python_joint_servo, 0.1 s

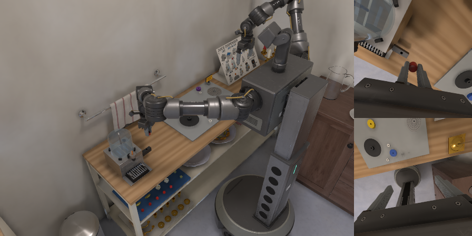R joints 150 29 -121 132 -55 38 -169, 372 -201 1177, 0 0 -100, 0 -100 0, 110. L joints 99 54 -115 88 -72 6 -36, 525 465 915, 0 0 -100, 34 -94 0, 21. Torso joints 755. Base. Camera -489 1159 2094, 55 -50 -66, -70 -72 -4
right.servo_j([2.612, 0.500, -2.119, 2.310, -0.968, 0.670, -2.948])
right.gripper.move(0.110)
left.servo_j([1.730, 0.942, -2.008, 1.533, -1.264, 0.107, -0.635])
left.gripper.move(0.021)
torso.move(0.755)
base.move(0.000, 0.000, 0.000)

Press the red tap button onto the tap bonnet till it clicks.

right.servo_j([2.615, 0.501, -2.118, 2.308, -0.970, 0.674, -2.950])
left.servo_j([1.815, 1.019, -2.066, 1.520, -1.295, 0.146, -0.453])
left.gripper.move(0.000)
torso.move(0.753)
